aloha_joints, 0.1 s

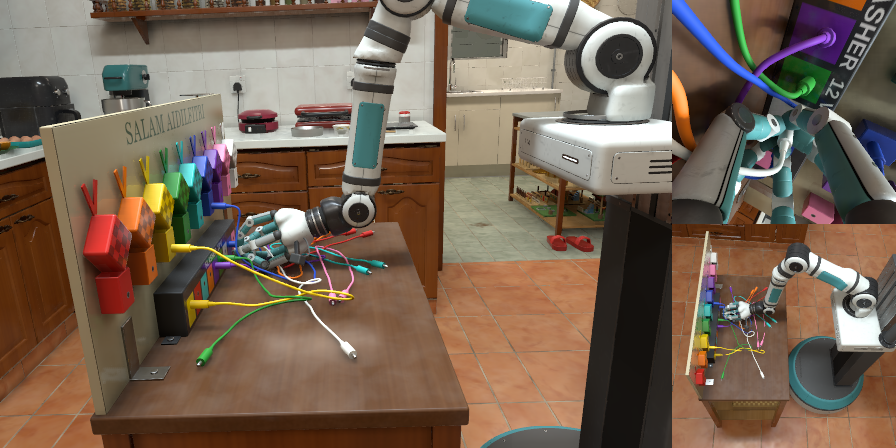R joints 12 62 109 -12 -62 38, 719 -88 840, 94 -1 -33, 26 -59 76, 7, tips 0 -10 142, 11 -6 146, 7 11 142, -8 7 145, -9 -4 142. Torso joints 722. Base. Camera 515 908 1184, 1 -96 -28, -100 0 -4
[0.201, 1.091, 1.902, -0.204, -1.090, 0.662, 0.04, 0.000, -0.010, 0.142, 0.011, -0.006, 0.146, 0.007, 0.011, 0.142, -0.008, 0.007, 0.145, -0.009, -0.004, 0.142, 0.722, 0.000, 0.000, 0.000]

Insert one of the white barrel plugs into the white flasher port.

[0.198, 1.100, 1.893, -0.199, -1.102, 0.656, 0.06, 0.000, 0.005, 0.132, -0.021, 0.007, 0.119, -0.006, -0.009, 0.125, 0.013, -0.018, 0.119, 0.015, 0.005, 0.123, 0.722, 0.000, 0.000, 0.000]
